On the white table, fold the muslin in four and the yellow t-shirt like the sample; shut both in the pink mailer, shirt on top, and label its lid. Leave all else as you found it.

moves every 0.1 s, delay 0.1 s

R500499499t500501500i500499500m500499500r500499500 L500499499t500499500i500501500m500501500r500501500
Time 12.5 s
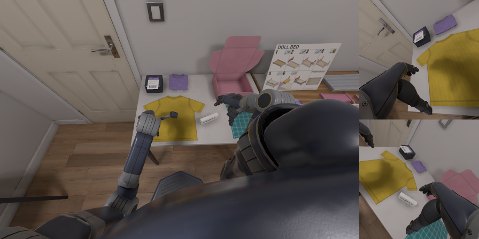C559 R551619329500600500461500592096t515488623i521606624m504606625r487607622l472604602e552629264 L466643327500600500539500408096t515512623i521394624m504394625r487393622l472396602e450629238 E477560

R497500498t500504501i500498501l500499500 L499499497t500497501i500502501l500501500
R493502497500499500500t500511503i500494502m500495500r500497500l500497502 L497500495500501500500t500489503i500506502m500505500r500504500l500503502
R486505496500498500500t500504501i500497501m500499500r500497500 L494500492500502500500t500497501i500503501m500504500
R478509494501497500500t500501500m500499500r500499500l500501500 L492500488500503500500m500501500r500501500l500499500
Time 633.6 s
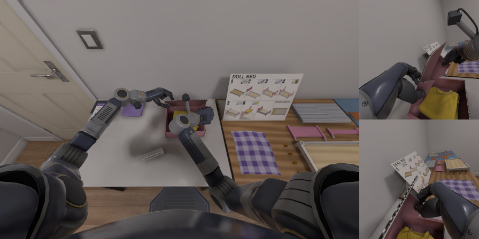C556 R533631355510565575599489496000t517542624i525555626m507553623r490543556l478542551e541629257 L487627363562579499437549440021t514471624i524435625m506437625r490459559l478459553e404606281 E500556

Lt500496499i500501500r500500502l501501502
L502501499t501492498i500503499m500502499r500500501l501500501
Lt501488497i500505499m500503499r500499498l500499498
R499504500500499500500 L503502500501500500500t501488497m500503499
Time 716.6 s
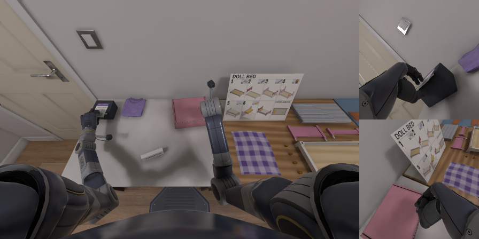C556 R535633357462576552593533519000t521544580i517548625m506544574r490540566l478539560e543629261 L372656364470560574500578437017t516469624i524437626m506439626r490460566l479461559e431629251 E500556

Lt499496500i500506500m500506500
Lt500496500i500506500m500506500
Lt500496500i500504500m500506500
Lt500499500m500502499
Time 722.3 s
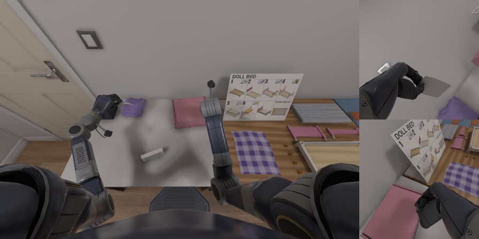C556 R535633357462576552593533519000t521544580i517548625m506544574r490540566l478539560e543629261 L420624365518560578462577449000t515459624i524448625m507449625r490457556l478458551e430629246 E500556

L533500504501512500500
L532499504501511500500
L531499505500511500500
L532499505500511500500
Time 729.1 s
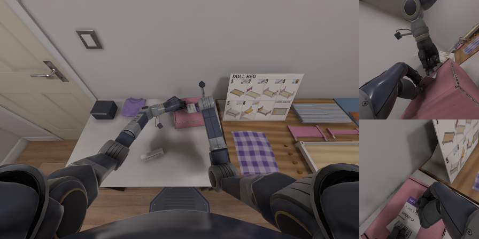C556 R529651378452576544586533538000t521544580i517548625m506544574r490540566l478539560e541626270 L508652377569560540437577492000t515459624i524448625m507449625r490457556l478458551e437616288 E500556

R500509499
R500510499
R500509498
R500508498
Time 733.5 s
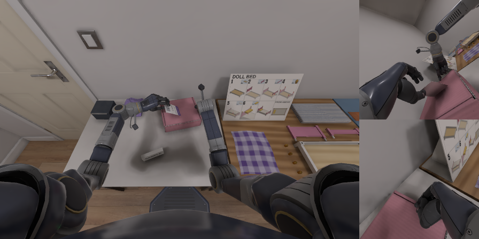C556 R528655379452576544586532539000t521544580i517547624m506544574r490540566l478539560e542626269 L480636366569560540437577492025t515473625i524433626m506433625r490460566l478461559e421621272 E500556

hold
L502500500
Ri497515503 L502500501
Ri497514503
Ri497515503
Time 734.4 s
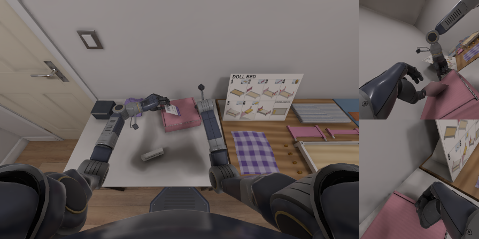C556 R528655379452576544586532539000t521544580i518547623m506544574r490540566l478539560e542626269 L481636367569560540437578492025t516473625i524433626m506433625r490460566l478461559e421621272 E500556

Ri498510504 L499502499t500491498i499504499m500504499r500500497l501500497
Ri498509503 L499502499i499503499
Ri498508503 L499502499m500501500r500500497l501500497
Ri498508503 L499502499i500501500r500500497l501499498
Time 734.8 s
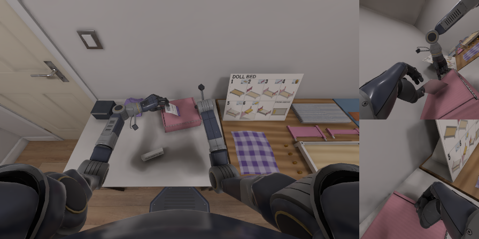C556 R529655379452576544586532539000t521544580i518545623m506544574r490540566l478539560e542626269 L480636366569560540437578492013t516465623i523437624m506437624r490460563l479461557e421621272 E500556

Ri498507503 L499502499l500500498
R502506498i499505502 Lt500499500r500500497l500500498
Ri499505502 L500500499t500498500i500502500m500502500l500500498
Ri499507502 Lr500499497l500499498
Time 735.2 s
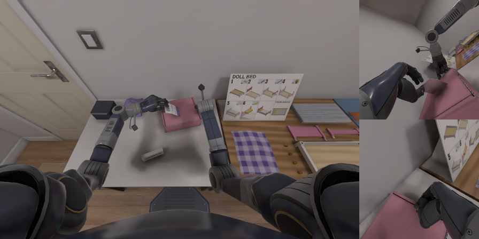C556 R529655379452576544586532539000t521544580i518543623m506544574r490540566l478539560e542626269 L479637366569560540437578492011t516464623i523438624m506437624r490460560l479461554e421621272 E500556

R501505497 Lt500498500i500502500m500502500
Ri498509502 Lt500498500i500502500m500502500l500499499
Ri498507502 Lt500498500r499499499l500499499
Ri498508502 Lt500498500i500502500m500502500
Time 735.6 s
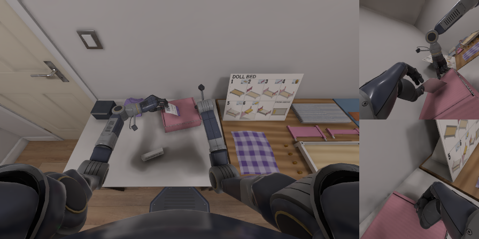C556 R529655379452576544586532539000t521544580i518543623m506544574r490540566l478539560e542626269 L479637366569560540437578492007t516461623i523441624m506439624r490459557l479460552e421621272 E500556

R502506497i498509502 Lt500498500i500502500m500502500r500499499l500499499
Lt500498499m500502499r500499499
Ri498510503 Lt500498499i500502499m500502499r500499499
Ri498511503 Lt500498500i500502500
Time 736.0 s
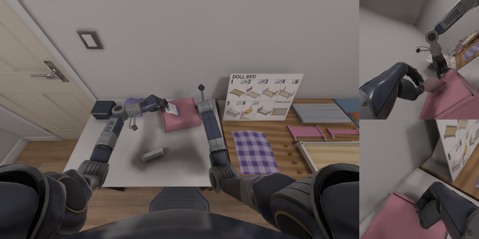C556 R529655379452575544586532539000t521544580i518543623m506544574r490540566l478539560e542626269 L479637366569560540437577492002t516459622i523443624m506442624r490458556l478458551e421621272 E500556

L502499500
Ri497512503 L502497500
L503494501t500498499m500502500
Ri497513504 L504491502i500502499
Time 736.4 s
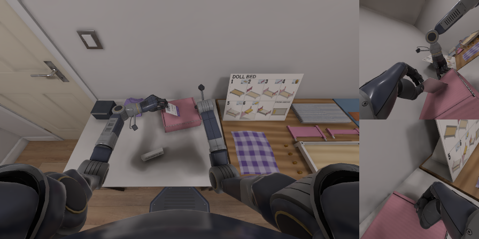C556 R529655379452575544586532539000t521544580i518543623m506544574r490540566l478539560e542626269 L479637366569560540437578492000t516458623i523444625m506443623r490457556l478458551e421621272 E500556

Ri497514504 L506489502
Ri497515504 L508490503
Ri496517504 L509491503i500501500
Ri496518504 L510493504
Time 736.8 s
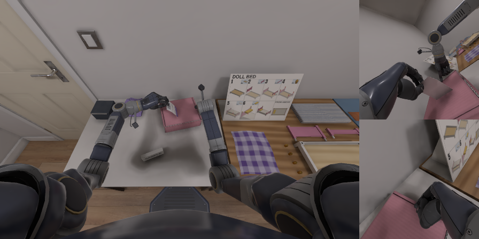C556 R529655379452575545586532539000t521544580i518544623m506544574r490540566l478539560e542626269 L481633368569560540437577492000t516458622i523445624m506444624r490457556l478458551e421620273 E500556

R503506498 L511494504
Ri497517504 L513495505
L514496505
Ri496518504 L514497505
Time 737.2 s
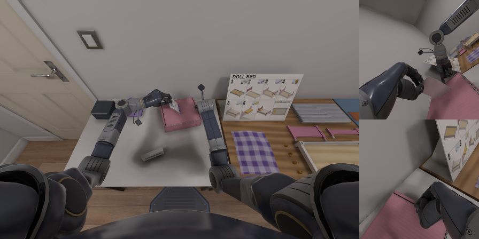C556 R529655379452575544586532539000t521544580i518545624m506544574r490540566l478539560e542626269 L486630370569560540437577492000t516458622i523445624m506444624r490457556l478458551e422619276 E500556

Ri496519504 L514498504e500497507
L513498504
R502506498i496519504 L513499503
Ri496520504 L513500503
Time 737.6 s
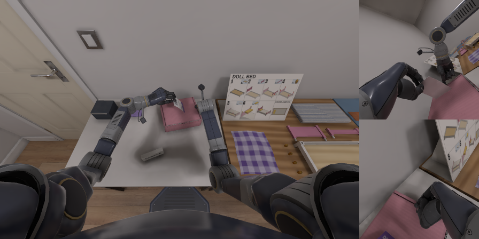C556 R529655379452575544586532539000t521544580i517546624m506544574r490540566l478539560e542626270 L492629372569560540437577492000t516458622i523445624m506444624r490457556l478458551e422618279 E500556

L512501503
L509501502
L505501501
R503506498 L503500500
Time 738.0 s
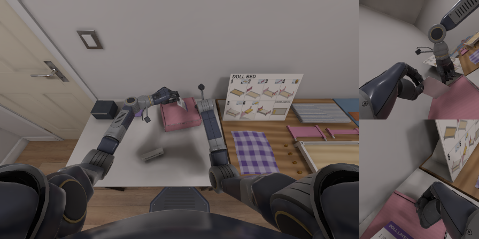C556 R528654379452575544586532539000t521544580i517547624m506544574r490540566l478539560e542626270 L496630373569560540437577492000t516458622i523445624m506444624r490457556l478458551e424618281 E500556

hold
hold
hold
R502506498
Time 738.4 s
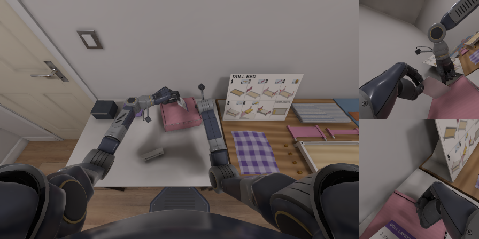C556 R529654379452576544586532539000t521544580i517548625m506544574r490540566l478539560e542626269 L497630373569560540437577492000t516458622i523445624m506444624r490457556l478458551e424618281 E500556

hold
R502505498 Lt500498500
R502503498
R502500499i497516503
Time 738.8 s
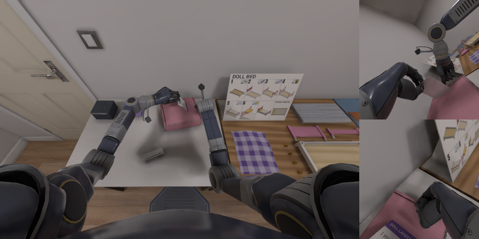C556 R529654378452576544586532539000t521544580i517550625m506544574r490540566l478539560e542626269 L497630373569560540437577492000t516458622i523445624m506444624r490457556l478458551e424618281 E500556

R502497499 Lt500497499m500502499
R501494499i497512502 L502501500i499502499
R499492499i498510501 L503504500
R497492499i498506501 L504506500
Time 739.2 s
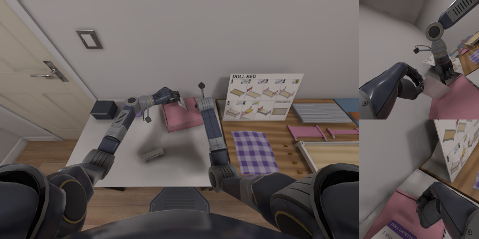C556 R528652378452576543587533538000t521544580i515561628m506544574r490540566l478539560e541626269 L497630373569560540437577492000t516458623i523445624m506444624r490457556l478458551e424618280 E500556

R496493498i501494499 L504508499i500502500
R495494498i502490498 L502510499
R493495498i502489498 L498510498
R491496498i501492498 L495509498
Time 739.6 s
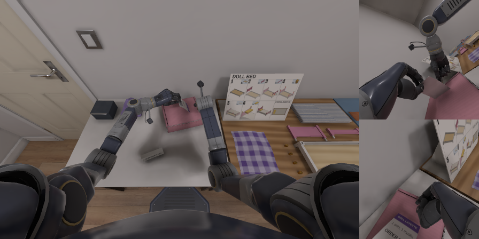C556 R526649378452576544586533538000t521544580i516555627m506544574r490540566l478539560e541625270 L498634373569560540437577492000t516458623i523445625m506444624r490457556l478458551e426618281 E500556

R490496497i501494498 L492509497
R490497497 L491509497
R490498497 L491510497t501497499
R490500497 L492510497
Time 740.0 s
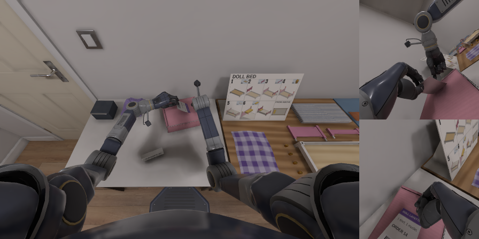C556 R522648377452576544587533538000t521544580i518547624m506544574r490540566l478539560e540625270 L494638373569560540437578492000t516458623i523445625m506444624r490457556l478458551e426619279 E500556

R490500497i500499500 L494510497m500502500
R491501497 L495510498
R492501497i499500500 L495510498
R492502497i500501500 L495511497t500496499i500503499
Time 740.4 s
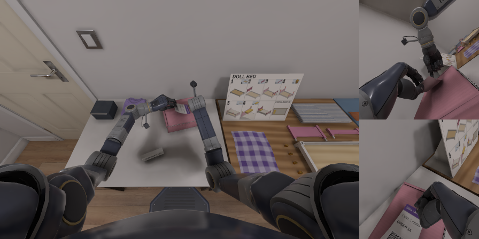C556 R518649376452576544587533538000t521544580i517547624m506544574r490540566l478539560e538625270 L491643372569560540437578492000t516458623i523445625m506445624r490457556l478458551e426619279 E500556

R492503497 L495511497
R492504497 L496511498
R493505497 L497511499
R494505498i499502501 L498510499m499502499e499497505
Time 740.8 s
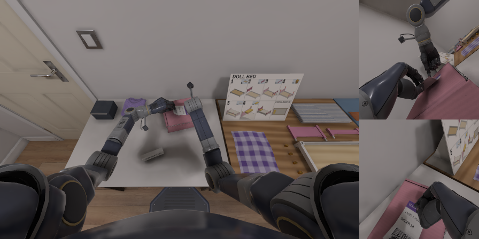C556 R514650375452576544586533538000t521544580i518546624m506544574r490540566l478539560e538625270 L489649371569560540437578492000t516458623i524445625m506445624r490457556l478458551e427620279 E500556

R495503498 L498508498
R496502498 L499506498
L500503499m500502499
L501501499i499503499
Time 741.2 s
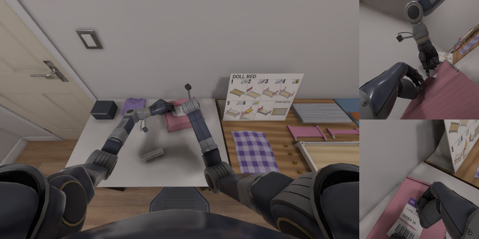C556 R512652375452576544586533538000t521544580i517548625m506544574r490540566l478539560e537625270 L488652371569560540437578492000t516458623i524445625m506445624r490457556l478458551e427619280 E500556

R501500499 L501500499
hold
hold
hold
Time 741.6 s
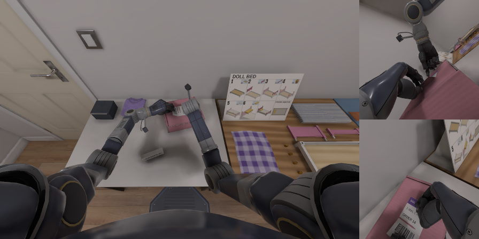C556 R512652375452576544586533538000t521544580i517548625m506544574r490540566l478539560e537625270 L488652371569560540437578492000t516458623i524445625m506445624r490457556l478458551e427619280 E500556

hold
R501504499
R500509499
R500510499
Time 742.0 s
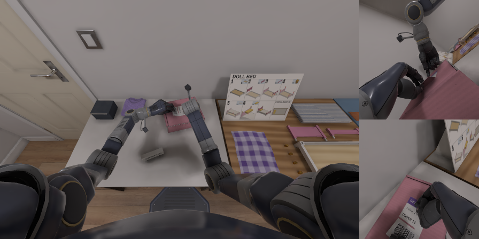C556 R512653375452576543587533538000t521544580i517548625m506544574r490540566l478539560e538625270 L488652371569560540437578492000t516458623i523445625m506446624r490457556l478458551e427619280 E500556

R501508499
R500508499i500502501 Lt501495499
R499508498i499504502
Ri499506502 Lt501495498
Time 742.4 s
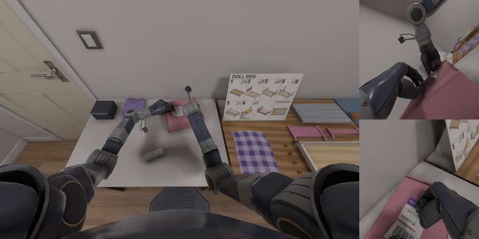C556 R512655376452576545587532538000t521544580i518543623m506544574r490540566l478539560e538625269 L488652372569560540437577492000t516458623i523445625m506445624r490457556l478458551e427619281 E500556

R498507498 Li499504499
R498508498 Lt501495498
hold
Ri498509503
Ri498510504
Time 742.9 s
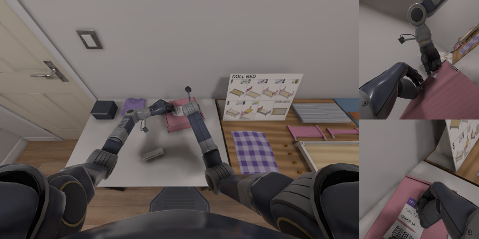C556 R512655376452576545587532538000t521544580i518542622m506544574r490540566l478539560e538625270 L488652372569560540437577492000t516458623i523446625m506446624r490457556l478458551e427619281 E500556

hold
Ri498511504
Ri498512504
R499503498i498513504
R498499498
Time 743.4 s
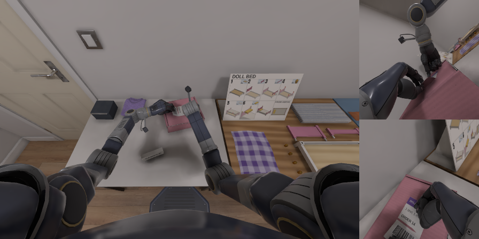C556 R512655376452575545586532538000t521544580i518542622m506544574r490540566l478539560e538625270 L488652372569560540437577492000t516458623i523446625m506446624r490457556l478458551e427619281 E500556

R493496497i498513504
R486495495i498513503
R482498494i498512503
R481503495i498507501
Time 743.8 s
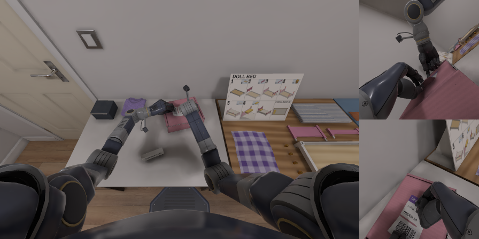C556 R509653374452576544587533538000t521544580i517552626m506544574r490540566l478539560e537625270 L488652371569560540437578492000t516458623i523445625m506446624r490457556l478458551e427619280 E500556

R488507496
R494510497i499506501
R497510497i499504501
hold
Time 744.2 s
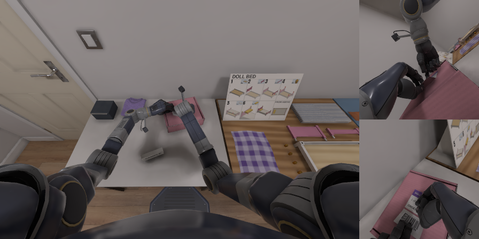C556 R504653374452576545587532538000t521544580i516553625m506544574r490540566l478539560e535625270 L488652372569560540437577492000t516458623i523446625m506446624r490457556l478458551e427619281 E500556

Ri499504501
Ri499503501
Ri499502501
R497510498i499501501
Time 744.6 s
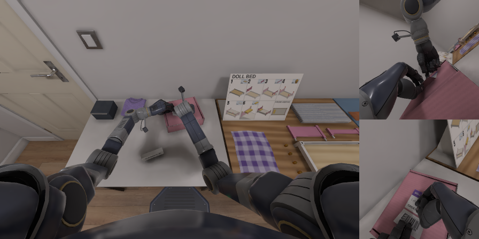C556 R504654374452576545587532538000t521544580i517550625m506544574r490540566l478539560e535625270 L488652372569560540437577492000t516458623i523446625m506446624r490457556l478458551e427619281 E500556

R498511498i499501500
R498510497i500501500
R498510497i499502500
R498508497i499504502
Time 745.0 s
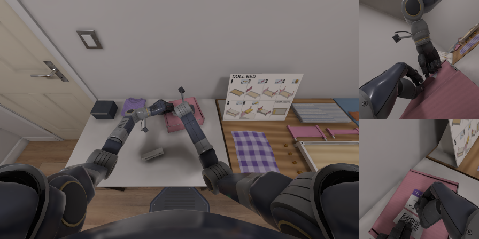C556 R504655374452576545587532538000t521544580i518542622m506544574r490540566l478539560e535625270 L488652372569560540437577492000t516458623i523446625m506446624r490457556l478458551e427619281 E500556

R498509497
R498510497i499504502
Ri499503501
R498510497
R498511497 Lt501494498m500501500
Rr500501501
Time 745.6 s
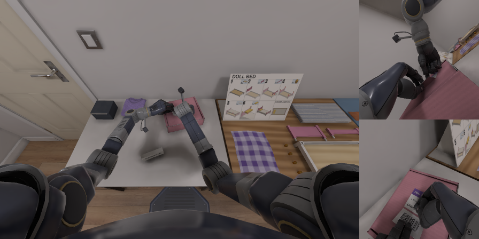C556 R504656374453576544587532538000t521544580i519541621m506544574r490540565l478539560e535625270 L488652372569560540437577492000t516458623i523446625m506446624r490457556l478458551e427619281 E500556

Ri499503502
hold
hold
Ri499503501 L501499500t500497499i500502499
L502498500t500499500i500501500m500501500
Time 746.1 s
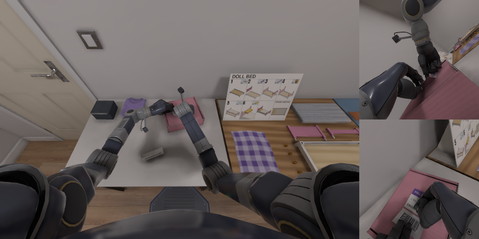C556 R504656374453576544587531538000t521544580i519540621m506544574r490540566l478539560e535625271 L488652372569560540437577492000t516458623i523445625m506446624r490457556l478458551e427619281 E500556

Ri499504502r500501502 L502497500t500501500i500499500m500498500
Ri499505502 L502498500m500499500
Ri499506502 L503498500t500502500i500498500m500498500
Ri498509503 L503497500t500501500i500499500m500499500
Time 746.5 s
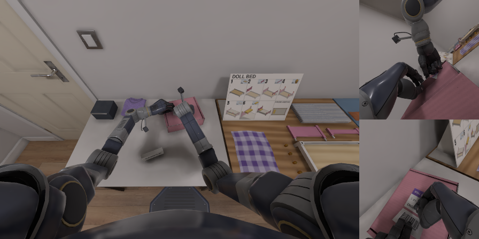C556 R504656374453577544587531538000t521544580i519540621m506544574r490540566l478539560e535625271 L489651372569560540437577492000t516459623i523445625m506444624r490457556l478458551e427619281 E500556

Ri498509503 L502497500t500510500i500491500m500492500r500501502l500501501
Ri498510503r501501500 L502498500t500508500i500495500m500496500r500500503l500502503
Ri498511503 L502498500t500517500i500488500m500488501r500501504l500501503
Ri498512504 L502497501t500511501i500496500m500496501r500503504l501501506
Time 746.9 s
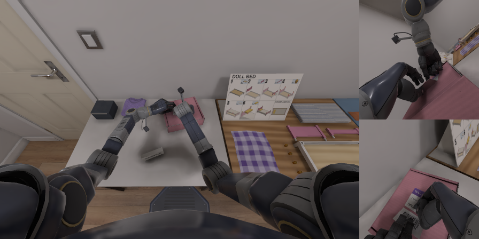C556 R503655374452576544587532539000t521543581i518541622m506544574r490541567l478539560e535625271 L490650372569560540437577492013t515466623i523438625m506439624r490458558l478459552e427619281 E500556

Ri497513504r501500500 L502497501t501517500i500490500m500490501r500502506
L502497501t500511500i500496500m500496500l501501504
R500511498i497514504 L502498501t500513499i500493500m500492500r500499503l500500502
Ri497515504 L501499500
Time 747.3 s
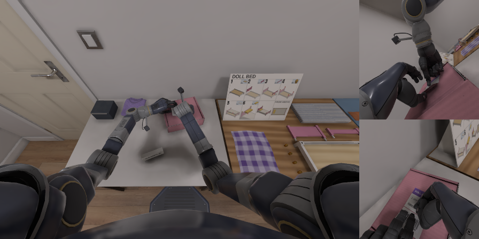C556 R503655374452576544586532539000t521543581i518541622m506544574r490541567l478539560e535625271 L491649372569560540437578492037t516481623i523429625m506429625r490460564l479461558e427619281 E500556

Ri497516504 L501499500t499509500r500500501l500500501
Ri497517505r500499500 Lt499507501r500500501
Lt499505501
Ri497518505r500499499 L499502500t499504501
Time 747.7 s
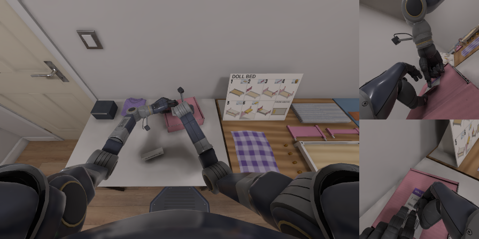C556 R503655374452576544586532539000t521543581i518542622m506544574r491541567l478539560e535625271 L492648372569560540437578493046t515486623i523425625m506425625r490460566l478461559e427619281 E500556

Ri496519505 Lt499503501
Ri496520505 L498501500t499503501
Ri496521505 L497501500t499503501
Ri496522505 L496501499t499503501
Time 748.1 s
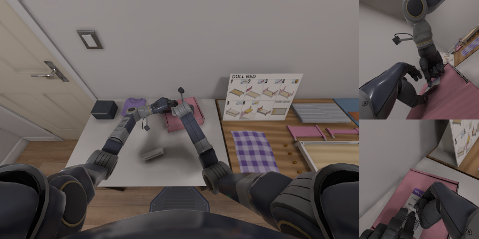C556 R503655374452575545586532539000t521543580i518542622m506544574r490540566l478539560e535625271 L491648372569560540437578492044t515484624i523425625m506425625r490460566l478461560e427619281 E500556

Ri496523505r499501500 L495500499
Ri496524506 L494500499
Ri496524506 L496500499t499503500
L497500499t500502500
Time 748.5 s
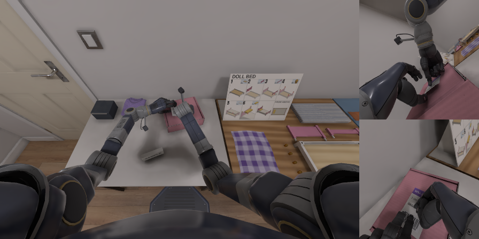C556 R503655374451575545586533539000t521544580i518543623m506544574r490540566l478539560e536625271 L489648372569560540437578492044t514484625i523425625m506425625r490460566l478461560e426619280 E500556

L497500499
L496500499t500501500
Ri496524506r501500501 L496499500
L498499500t501500499
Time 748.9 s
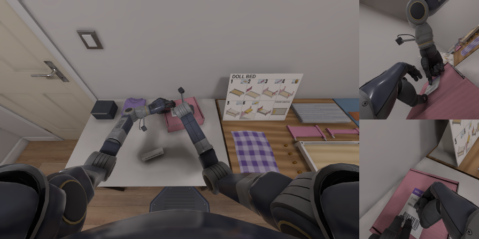C556 R503655374451575545586533539000t521544580i518543622m506544574r490540566l478539560e536625270 L487648371569560540437577492044t514484625i523425625m506425625r490460566l478461560e426619280 E500556

Lt501499499
Lt501498500
Lt500498500
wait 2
L500501500
hold
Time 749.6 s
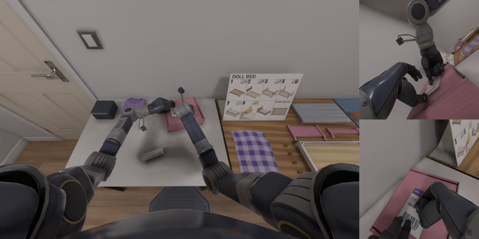C556 R503655374452575545586533539000t521544580i518543623m506544574r490540566l478539560e536625270 L487648371569560540437577492042t515482624i523425625m506425625r490460566l478461560e426619279 E500556

hold
Rr499500500
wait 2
Ri496523505 L498498500
Rr500500499 L495496500
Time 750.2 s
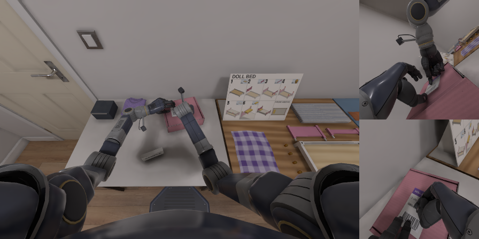C556 R503655374451575545586533539000t521544580i518543622m506544574r490540566l478539560e536625270 L487648371569560540437577492042t515482624i523425625m506425625r490460566l478461560e426619279 E500556

L491494499
Ri496525505 L487492497
R501509498r501500500 L486491496
R501505499i495526505 L485492495i500499500e490499494
